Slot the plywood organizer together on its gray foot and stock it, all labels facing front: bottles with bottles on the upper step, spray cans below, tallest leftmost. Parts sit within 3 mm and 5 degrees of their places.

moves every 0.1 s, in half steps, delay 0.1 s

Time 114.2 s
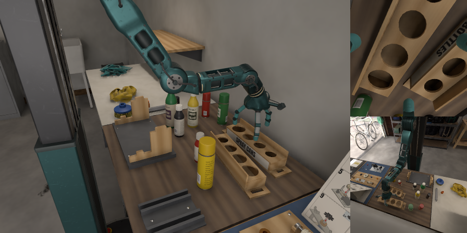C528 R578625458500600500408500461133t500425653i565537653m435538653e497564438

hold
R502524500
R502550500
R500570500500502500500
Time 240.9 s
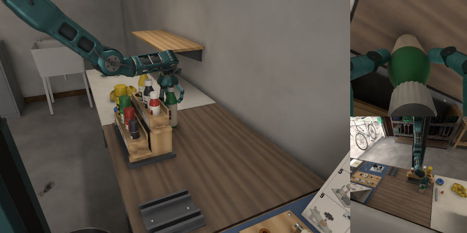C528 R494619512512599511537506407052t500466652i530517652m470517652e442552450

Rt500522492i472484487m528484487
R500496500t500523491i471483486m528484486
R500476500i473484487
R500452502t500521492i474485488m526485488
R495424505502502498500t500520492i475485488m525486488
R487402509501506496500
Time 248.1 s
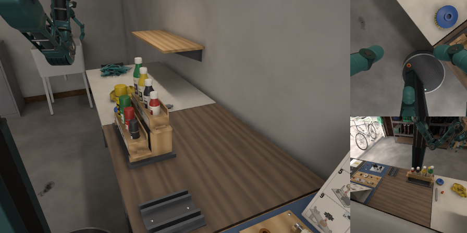C528 R379547533503597523568515428074t500455652i539523652m461523652e391551474

hold
hold
hold
hold
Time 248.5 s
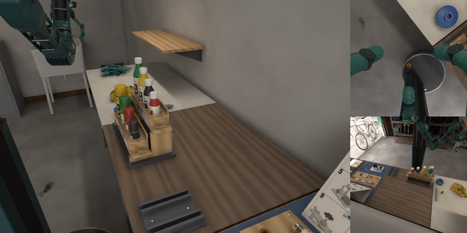C528 R379547533503597523568515428074t500455652i539523652m461523652e392551474

hold
hold
hold
hold
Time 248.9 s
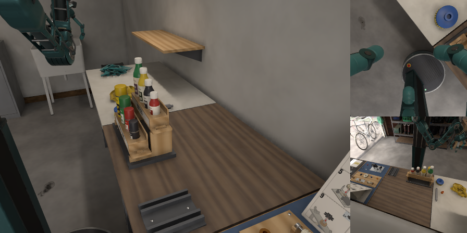C528 R379547533503597523568515428074t500455652i539523652m461523652e392551474

done
